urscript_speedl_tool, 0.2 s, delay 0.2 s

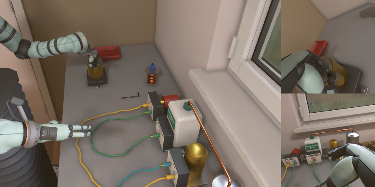R -191 506 470, 21 61 76, 97 -2 -25, 81, tips 13 -10 103, 18 89 104, 3 90 105. L -225 636 1000, 0 100 0, -29 0 -96, 5, tips 15 -27 91, 15 -52 92, 6 -37 60. Base. Camera 751, 1 63 78, 100 -1 0

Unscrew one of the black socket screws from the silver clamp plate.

speedl(in_tool([0.000, 0.000, 0.000, 0.00, 0.00, 0.00]), a=5) # right
rq_move(0) # right
set_thumb([0.000, 0.000, 0.000]) # right
set_index([0.000, 0.000, 0.000]) # right
set_middle([0.000, 0.000, 0.000]) # right
speedl(in_tool([0.002, -0.004, 0.001, -0.02, 0.02, 1.90]), a=5) # left
rq_move(237) # left
set_thumb([0.000, 0.000, 0.000]) # left
set_index([0.000, 0.000, 0.000]) # left
set_middle([0.000, 0.000, 0.000]) # left
set_base([0.000, 0.000, 0.00])
